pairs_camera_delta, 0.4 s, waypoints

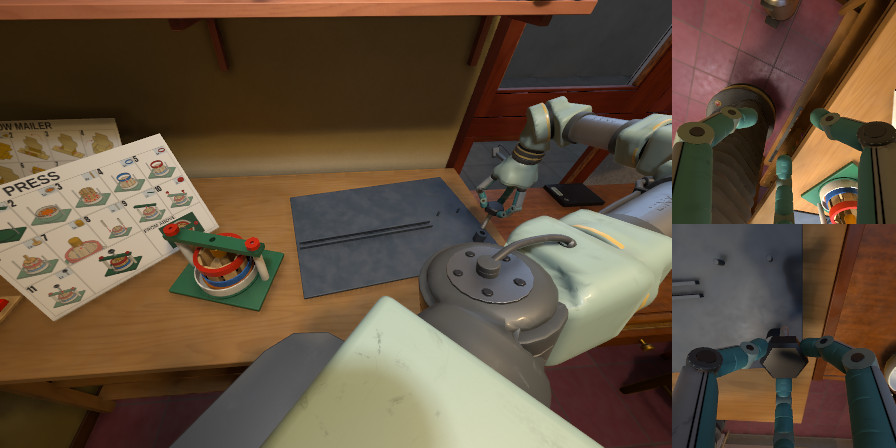R 439 -49 689, 0 69 72, 93 26 -25, 37, tips 0 -26 146, 23 13 146, -23 13 146. L -533 261 257, 0 69 72, -86 -37 35, 60, tips 0 38 147, 33 -19 147, -33 -19 146. Base. Head -49 46. Camera 585, 0 -69 -72

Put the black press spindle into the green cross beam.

R: position x=-91 y=-41 z=-68 rotation rx=+0.1 ry=-13.7 rz=-14.3 grip=-15 thumb thumb_x=+0 thumb_y=+15 thumb_z=-6 index index_x=-19 index_y=-11 index_z=-10 middle middle_x=+19 middle_y=-11 middle_z=-9 | L: position x=+0 y=+0 z=+0 rotation rx=+0.1 ry=+0.1 rz=+0.0 grip=-1 thumb thumb_x=+0 thumb_y=+0 thumb_z=+0 index index_x=+0 index_y=+0 index_z=+0 middle middle_x=+0 middle_y=+0 middle_z=+0 | base forward=+0 left=+0 turn_left=+0.0
